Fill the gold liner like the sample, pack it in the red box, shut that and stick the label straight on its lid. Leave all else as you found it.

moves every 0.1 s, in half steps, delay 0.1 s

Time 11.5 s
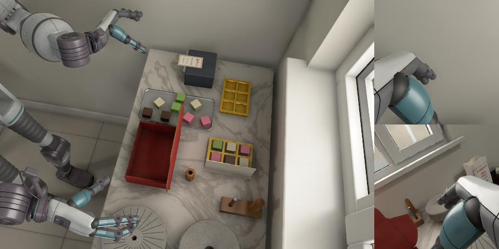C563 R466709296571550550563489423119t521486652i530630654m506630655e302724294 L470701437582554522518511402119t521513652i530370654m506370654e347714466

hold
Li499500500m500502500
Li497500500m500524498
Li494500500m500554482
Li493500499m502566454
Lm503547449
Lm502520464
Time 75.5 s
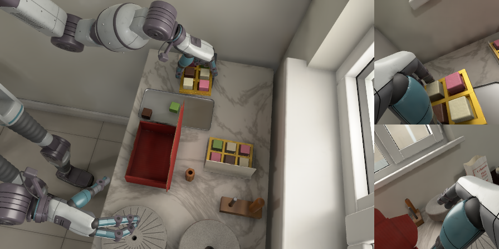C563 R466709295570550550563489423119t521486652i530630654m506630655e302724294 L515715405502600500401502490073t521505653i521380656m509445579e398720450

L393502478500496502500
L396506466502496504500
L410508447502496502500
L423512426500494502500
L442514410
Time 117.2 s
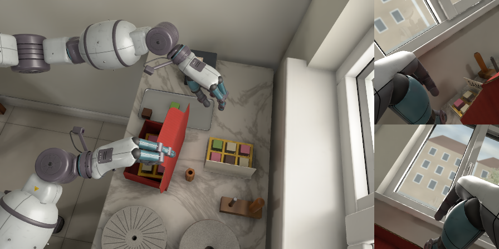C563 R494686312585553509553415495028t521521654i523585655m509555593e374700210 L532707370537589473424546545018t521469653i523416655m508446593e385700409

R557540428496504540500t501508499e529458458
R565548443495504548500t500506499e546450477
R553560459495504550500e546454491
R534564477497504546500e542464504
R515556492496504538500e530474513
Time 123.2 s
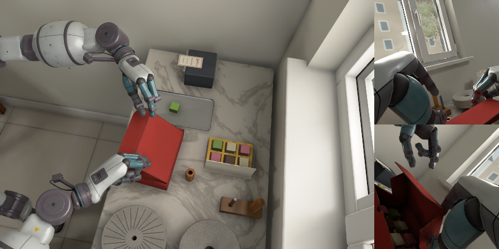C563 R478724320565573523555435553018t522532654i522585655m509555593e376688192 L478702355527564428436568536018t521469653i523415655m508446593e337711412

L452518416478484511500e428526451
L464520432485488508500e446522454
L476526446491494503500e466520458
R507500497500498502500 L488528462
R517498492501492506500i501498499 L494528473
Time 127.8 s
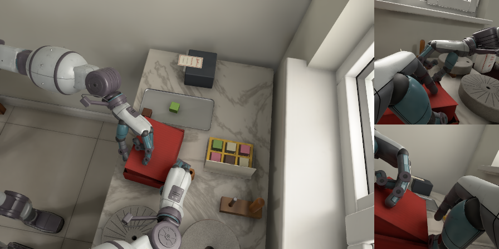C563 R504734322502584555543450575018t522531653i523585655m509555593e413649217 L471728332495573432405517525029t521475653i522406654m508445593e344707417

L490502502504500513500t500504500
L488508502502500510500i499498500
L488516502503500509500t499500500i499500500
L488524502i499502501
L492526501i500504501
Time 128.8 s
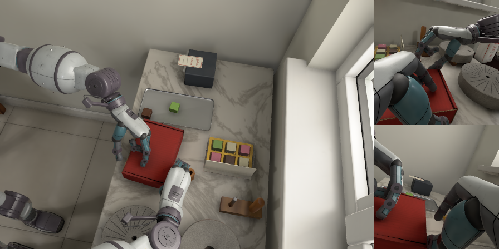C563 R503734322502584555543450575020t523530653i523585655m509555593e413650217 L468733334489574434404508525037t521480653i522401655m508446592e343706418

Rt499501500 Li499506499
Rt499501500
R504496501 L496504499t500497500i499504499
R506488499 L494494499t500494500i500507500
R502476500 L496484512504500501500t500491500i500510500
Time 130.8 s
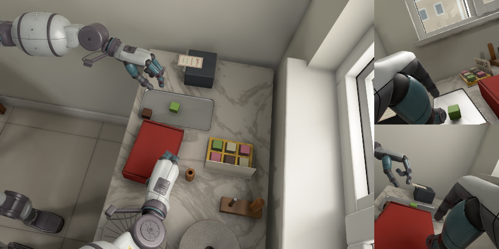C563 R495725325503583556544448574018t522531653i523585655m509555593e411644207 L485725405553579469419558508014t521466653i523418655m509445593e323698427

L523500601516486474500e503530464
L523498603516486474500
L520498594514486476500
L518500582513488478500
L515500561511490483500
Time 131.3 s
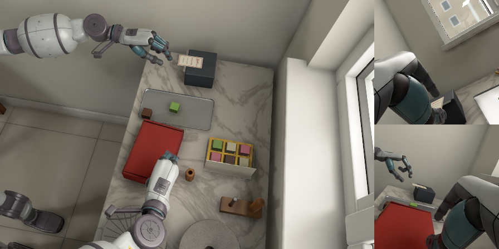C563 R495726325503583556544449574018t522531653i523585655m509555593e411644207 L492724430572568485432573508014t521466653i523418655m509445593e327709414

L512500540508494489500
L507500523505496495500
hold
hold
L498500500
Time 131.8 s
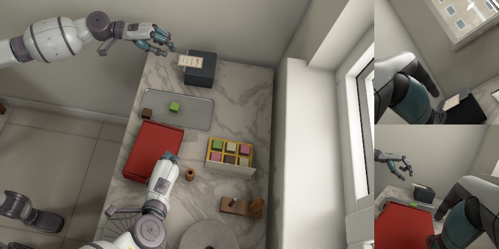C563 R495725325503583556544448574018t522531653i523585655m509555593e411644207 L494724436576564490436577509014t521466653i523418655m509445593e331712409

hold
Rt505502500i500504500m500500501
Rt534517497i499523500m499503521
Rt558541482i504561489m496534554
Rt557562462i507574475m494597552
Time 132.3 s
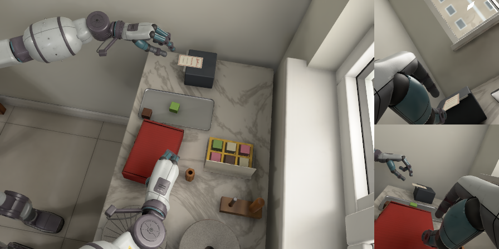C563 R495726325503583556544449574019t556547650i523613655m507559620e411644207 L494724436576564490436576509014t521466653i523418655m509445593e331712409

Rt526572448i511563466m499621515
Rt496559453i512534475m502598476
Rt482536472
Rt489512491i502499502m501512489
Rt495493507i493471524m499478516
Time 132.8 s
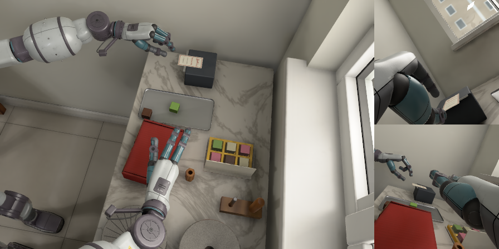C563 R495725325503583556544448574034t576627591i537675622m506688627e411644207 L494724436576564490436576509014t521466653i523418655m509445593e331712409

Rt494474516i488432536m499411524
Rt481457516i490402526m501377484
Rt466447504i496420509m503401446
Rt463453494m502457445
Rt475470495i501485497
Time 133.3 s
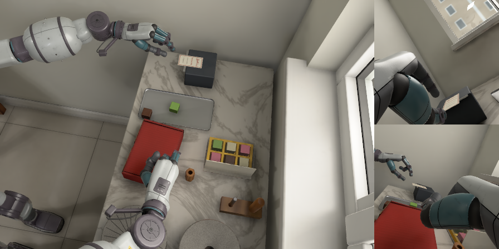C563 R495726325503583556544449574000t544569606i525569656m508556601e411644207 L494724436576564490436576509014t521466653i523418655m509445593e331712409

Rt488489495m501499492
Rt497498497
Rt498498497i501494499 L504502499
L512506498
Ri500498500 L523514495
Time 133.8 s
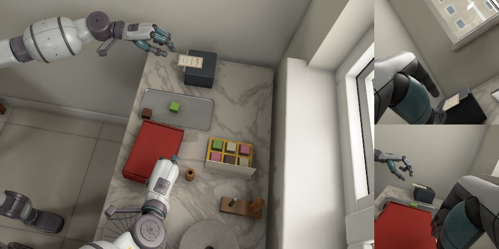C563 R495725325503583556544448574000t531555600i525562654m509555593e411644207 L495724436576564490436576509014t521466653i523418655m509445593e332712408

Ri500498499 L531520493500502500500
L538522489e538508491
Ri500499500 L538524489500502500500e540506492
L534522489e536504491
Ri500499500 L527514492
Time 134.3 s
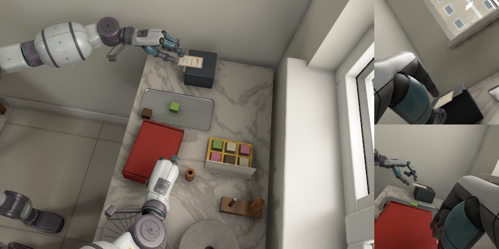C563 R495726325503583556544448574000t530555600i526561654m509555593e411644207 L504729434576564489437577510014t521466653i523418655m509445593e341714406

L515510494
hold
L502500500
L500500502500502500500
hold
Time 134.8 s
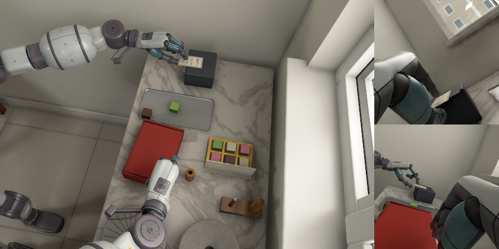C563 R495725325503583556544448574000t530555600i526561654m509555593e411644207 L506731433576564489437577510014t521466653i523418655m509445593e344714405

hold
hold
L502500502
L501500506
hold
hold
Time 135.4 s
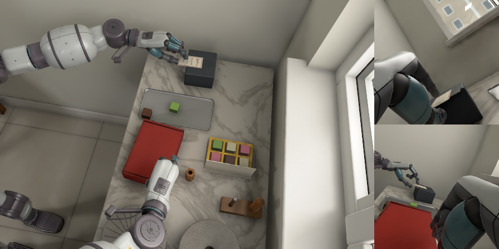C563 R495726325503583556544448574000t530555600i526561654m509555593e411644207 L506731434576564488437577510014t521466653i523418655m509445593e344714405

hold
Lt501495500i501505500
Lt501494500i501506500
Lt500494500i501506500
Lt500495500i501506500
Lt500495500i501506500
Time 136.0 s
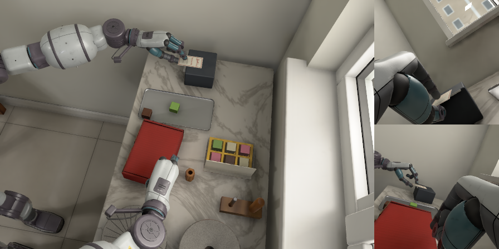C563 R495726325503583556544448574000t530555600i526561654m509555593e411644207 L506731434576564488436577510004t521459653i524425655m509445593e344714405

Lt500495500i501506500
Lt500495500i501506500
Lt499495500i500506500
Lt500494499i500501499
Lt500495499i500502499
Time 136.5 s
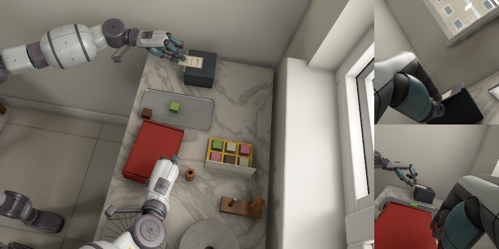C563 R495725325503583556544448574000t530555600i526561654m509555593e411644207 L505730434576564488437577510000t521454654i524431656m509445593e344714405

Lt500495498i501508498m500501499
Lt501492497i502514496m500501496
Lt501489496i503517494
Li503515495m500500496
Lm500500496
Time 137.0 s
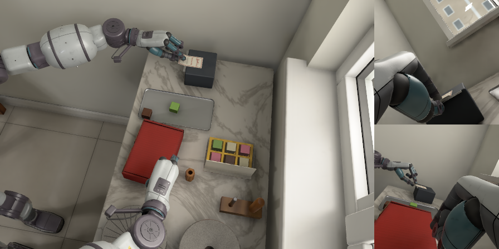C563 R495726325503583556544448574000t530555600i526561654m509555593e411644207 L506730434576564488437577510000t522451653i525432656m509446589e344714405

Li502514495m500500496
Lm500500496
Lt501491497m500500496
Lm500500496
L498500502m500500496
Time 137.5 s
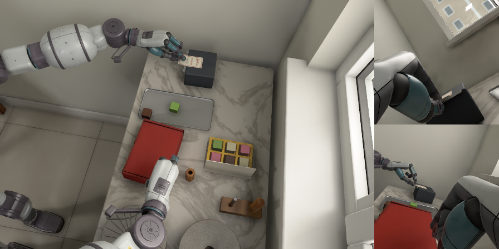C563 R495726325503583556544448574000t530555600i526561654m509555593e411644207 L506730434576564488437577510000t522451652i525432656m509446582e344714405

L492492501
L484478502m500499498
L475464504
L473454502
L476454498
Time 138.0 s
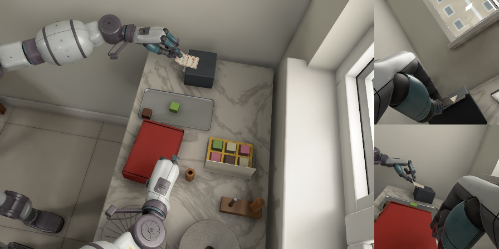C563 R495725325503583556544448574000t530555600i526561654m509555593e411644207 L502724434576564488436577510000t522450652i525435655m509445579e339712409

L482450487500500502500e462474541
L489444468e459462555
L491436450499500504500e459448571
L489430438497500504500e467452560
L488428429497500504500e480480523
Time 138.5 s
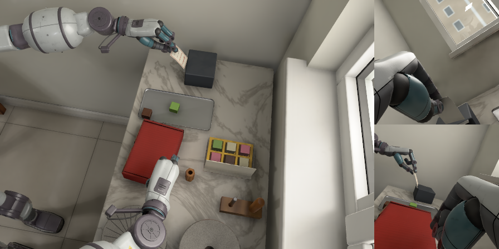C563 R495726325503583556544449574000t530555600i526561654m509555593e411645207 L498709426574566489434575509000t522450652i525435655m509445579e329702424

L490428420497500506500e499524469
L489432413497500506500e514552431
L487438409497498508500e520560418
L486444405497498508500e527554417
L485458401497498508500e527550417
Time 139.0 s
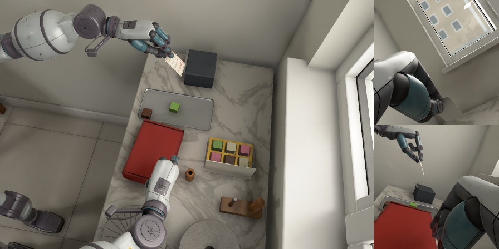C563 R495726325503583556544449574000t530555600i526561654m509555593e411645207 L494692403570570488430571507000t522450652i525435655m509445579e332713408

L483472396497500508500e525544417
L484490392499500510500
L484502390499500508500
L484520390499498508500
L485536395497498510500
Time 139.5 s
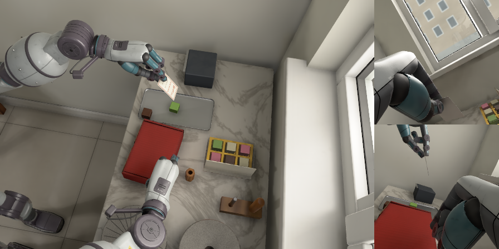C563 R495726325503583556544449574000t530555600i526561654m509555593e411644207 L490690376566574488425566505000t522450652i525435655m509445579e336723386

L487548399497500510500e482512459
L488558407497500508500e469498505
L486568415499500506500e466496509
L487570421497500506500e471498504
L488564429497500506500e478496509
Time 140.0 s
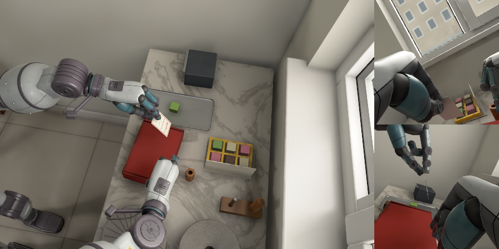C563 R495726325503583556544449574000t530555600i526561654m509555593e411644207 L486705352561578487421562502000t522450652i525435655m509445579e330725380

L490554442e484498502
L494540461499500504500e490500497
L497524477e496500499
L499510492
hold
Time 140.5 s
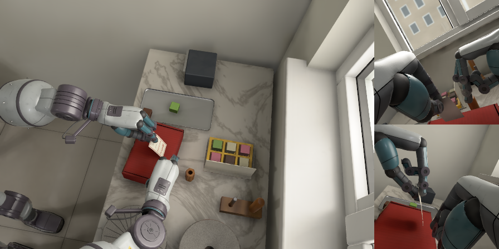C563 R495725325503583556544448574000t530555600i526561654m509555593e411644207 L484714342559580487420560502000t522450652i525435655m509445579e327725379

hold
hold
L506506501498502500500
L510514501496504501500
L504524503494504501500
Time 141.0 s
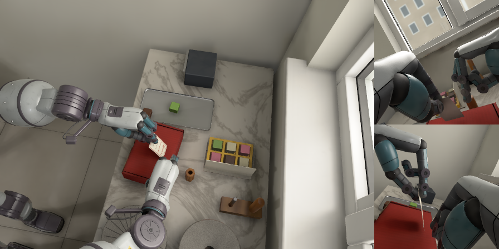C563 R495725325503583556544448574000t530555600i526561654m509555593e411644207 L485715342558580485419559502000t522450652i525435655m509445579e328724381

L491530505
L476536509
L473534508i502512496m500499499
L475534506
L483530506t502491497
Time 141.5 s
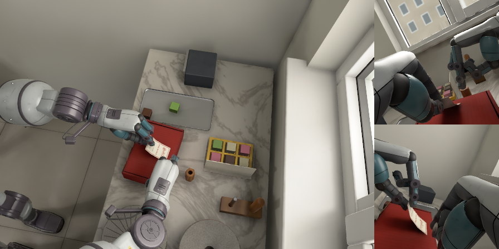C563 R495725325503583556544448574000t530555600i526561654m509555593e411644207 L481723344558579482420559502000t521451652i525435655m509444578e321723383

L487528504500500502500
L491520503
L496512501
hold
hold
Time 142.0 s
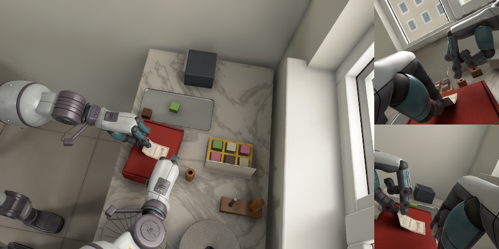C563 R495725325503583556544448574000t530555600i526561654m509555593e411644207 L479728345558580482419559502000t522451652i525436655m509444578e318722383

hold
R499504508
R497508520
R494516540
R492520551500502500500
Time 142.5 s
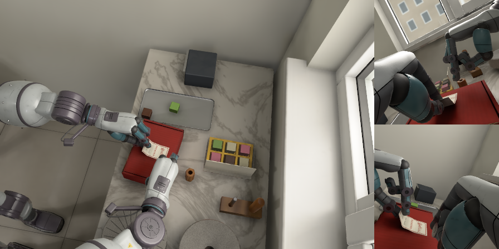C563 R494727329503583556544448574000t530555600i526561654m509555593e412646210 L479728345558580482419559502000t521451652i525436655m509444578e318722383

R492524553
R494524542 L500500500
R496526528
R500526514
R501522506
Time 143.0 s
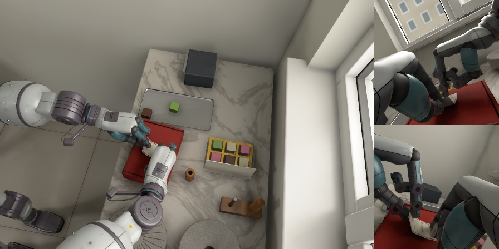C563 R493734338503583556544449573000t530555600i526561654m509555593e412652217 L479728345557580482419559502000t522451652i525436655m509444578e318722383

R500518502
hold
R500514500
hold
Ri500497499
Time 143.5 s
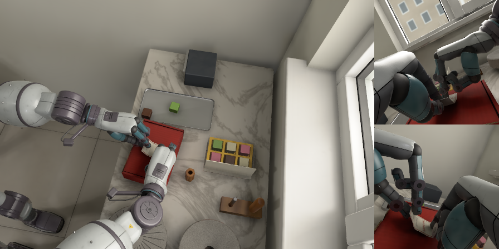C563 R493734338503582557544448573000t530555600i526561654m509555593e412653218 L479728345558580482419559502000t521451652i525436655m509444578e318722383

R500512500 Lt502493498i501508497
L510494498501500506500t501498499i501503499
L521488495502500510500t500501500i500499500
Ri501496499 L529478494504500513500
L529476494504500513500t500501500i500499500
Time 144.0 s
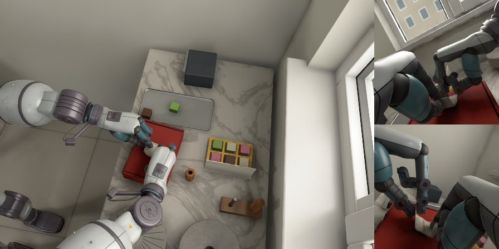C563 R493735338504582557544448573000t530555600i526561654m509555593e412653218 L481726344553583484416554503000t521452653i525434655m509444578e324723383

Ri501495498 L527476496503500509500t500501500i500499500
L523480497t501503500i500498499
L516482498t501507500i499491499m500501504
Ri500497499 L510486498t500509501m500502509
L504488499t500508500m500500507
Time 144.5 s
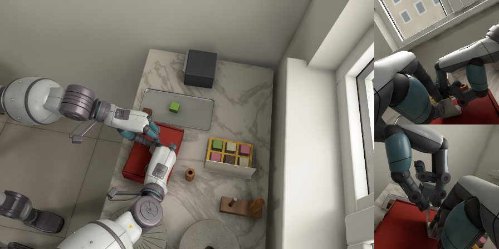C563 R493734338504582557544448573000t530555600i526562654m509555593e412653218 L486721343550586485414551503003t521460653i525427654m509445583e332724384

Lt500505500i499497501m500503506
Ri501495498 L500494500m500502505
Ri501493498 L500494500i499499501m500501504
L500494500t502497500
Ri501493498 L500494500t502496500m500499502
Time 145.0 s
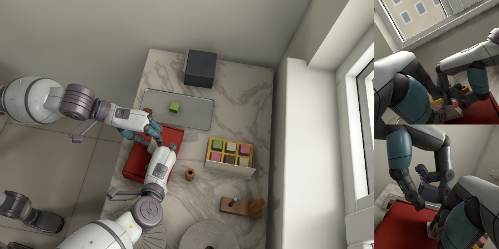C563 R493734338503582557544448573000t530555600i526561654m509555593e412653218 L486720343550585485414551503011t520467654i524424655m509447590e332724384

L498494502t502494499m500499502
L498494502t502494499m500499502
Ri501494498 Lt502493499i500501500
Lt501493499
Lt501493499
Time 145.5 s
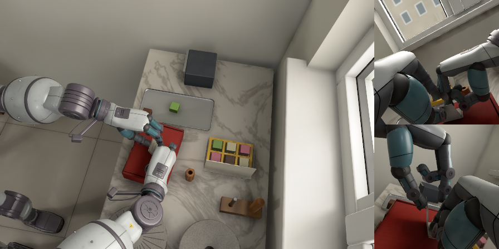C563 R493734339503582557544448573000t530554600i526560654m509555593e412653218 L486720343550585485414551503008t522464654i524424655m509446593e332724384

L500496500500500502500t501493498
hold
hold
Ri501494498 L498498502
hold
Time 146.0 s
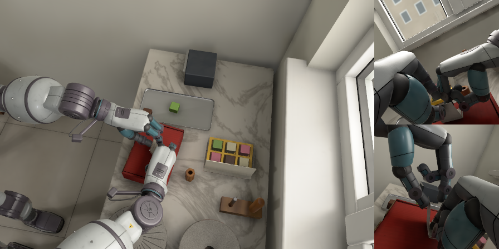C563 R493734339503582557544448573000t530554600i526560654m509555593e412653218 L486719343549586485414550503005t522461653i524425655m509446593e333724384

L498496502
hold
L498494500t500496499
L498496502t499501501
L498500502
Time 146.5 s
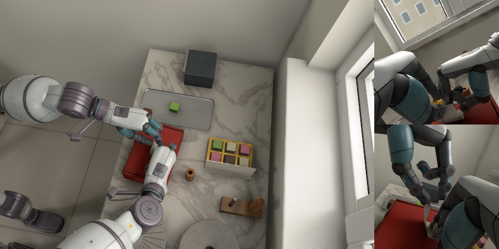C563 R493734338504582557544448573000t530554600i526560654m509555593e412653218 L485718343549586485414550503003t522459653i524425655m509446593e332724384

L500500502
L498498502
L498496502
hold
hold
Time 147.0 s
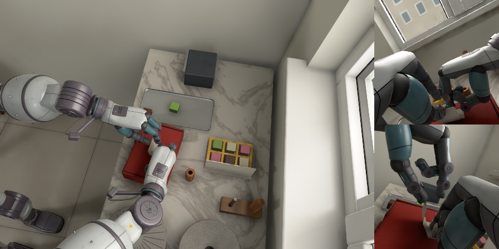C563 R493734338504582557544448573000t530554600i526560654m509555593e412653218 L484717343549586485414550503004t522460653i524425655m509446593e332723385

hold
Ri501493498
hold
L504502501
hold
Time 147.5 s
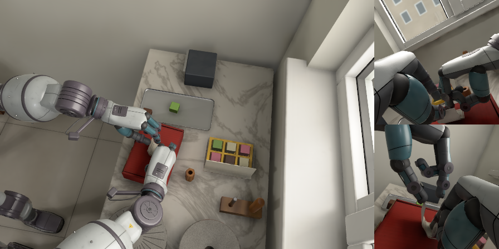C563 R493734339504582557544448573000t530555600i526560654m509555593e412653218 L484718343549586485414550503004t522460653i524425655m509446593e332723385

Ri501492497
Ri501491497
hold
Ri501492497 L502500500
L500494502
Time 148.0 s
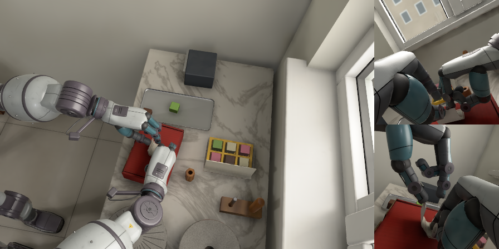C563 R493734339504582557544448573000t530554600i526559654m509555593e412653218 L485718343549586485414550503004t522460653i524425655m509446593e332723385

L495488503
L490484511
L487482522
L482480542
L475480559
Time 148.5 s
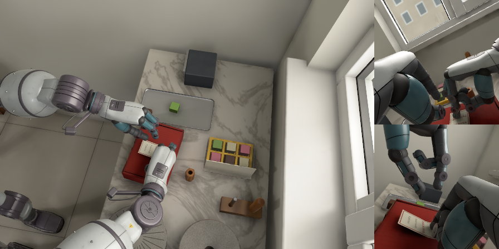C563 R493734339503582557544448573000t530554600i526559654m509555593e412653218 L481713348549586485414550503004t522460653i524425655m509446593e330722389

L471478573
L468474578
Ri501493497 L471476571
L477482557
Ri501494498 L486488540500500500500
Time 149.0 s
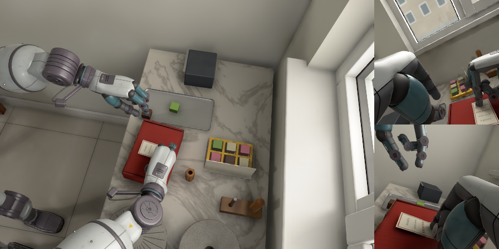C563 R493735339504582557544448573000t530554600i526559653m509555593e412653218 L474707366549586485414550503004t521460653i524425655m509446593e321713406

Ri501494498 L492492525
Ri501495498
Ri501494498 L501500504500500500500
hold
Ri500495498 L502502500
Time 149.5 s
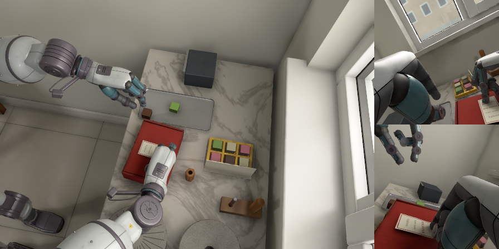C563 R493734339504582557544448573000t530554600i526559653m509555593e412653218 L473706369549586484414550503004t521460653i524425655m509446593e319711409

Ri501494498
hold
R500506498i501495498
R500494498
R496484499
R488476498i500496498
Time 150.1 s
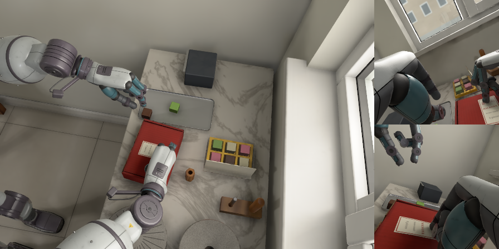C563 R493733338504583556544448573000t530553600i526558653m509555593e412652217 L473706369549586484414550503004t521460653i524425655m509446593e319711408

R475484502i499500500
R465500505i500502501
R469516505
R483526504
R498526502
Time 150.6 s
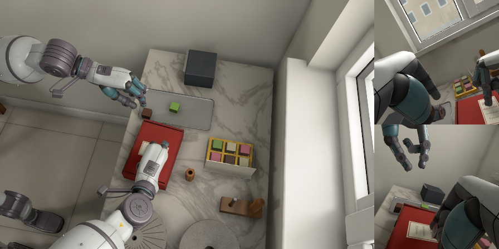C563 R487733339504583556544448573000t530554600i526560654m509555593e411652213 L473706369549586484414550503004t521460653i524425655m509446593e319711408

R500520502
R500510500
hold
R502504500
R502492500
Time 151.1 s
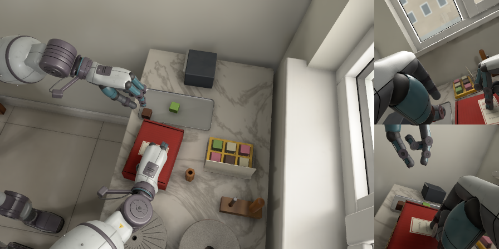C563 R487735339503583556544448573000t530554600i526561654m509555593e410654214 L473706369549586484414550503004t521460653i524425655m509446593e319711408

R496482501i499499499
R487476504
R474484508
R462500511i500501500
R464516509
